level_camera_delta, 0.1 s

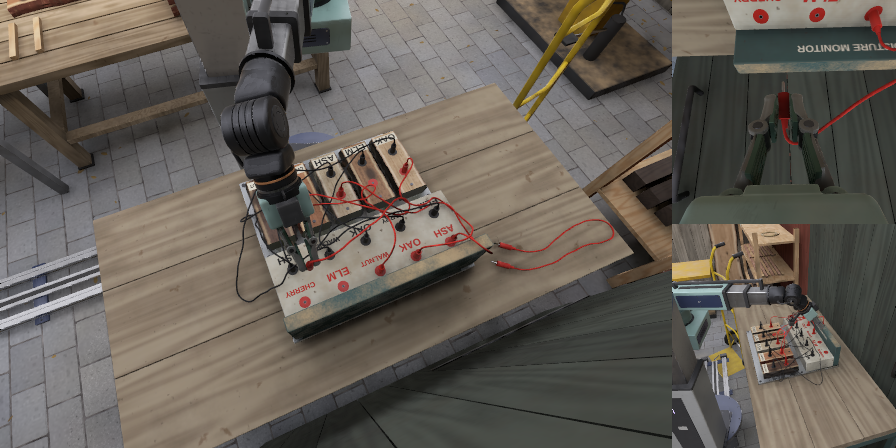R -54 550 183, 25 79 -55, 91 0 41, 11. Base. Camera 1606, -1 91 41, 100 1 0

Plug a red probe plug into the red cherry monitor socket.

R479560472490484495489 B500500500
